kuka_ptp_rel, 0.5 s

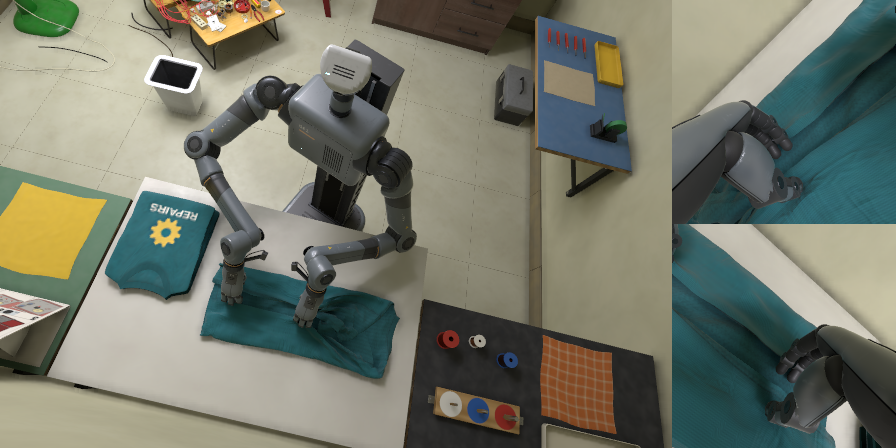R joints 55 36 -70 98 37 -63 54, 592 20 28, -6 -2 -100, 91 41 -6, 35, tips 17 21 123, 26 73 124, 6 72 124, -15 73 121. L joints 6 33 -24 120 8 -87 51, 520 236 24, -6 -1 -100, -96 -28 6, 34, tips 17 -22 124, 26 -72 125, 6 -73 125, -15 -72 121. Torso joints 622. Base. Camera 728 310 1324, -38 -12 -92, -56 82 13

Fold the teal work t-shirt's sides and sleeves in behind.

R: PTP_REL {A1 2.25, A2 1.19, A3 1.58, A4 3.08, A5 2.36, A6 -2.30, A7 -0.68}
R: GRIP(34.3)
L: PTP_REL {A1 0.99, A2 0.99, A3 2.88, A4 4.02, A5 2.60, A6 -3.84, A7 -1.80}
L: GRIP(34.2)
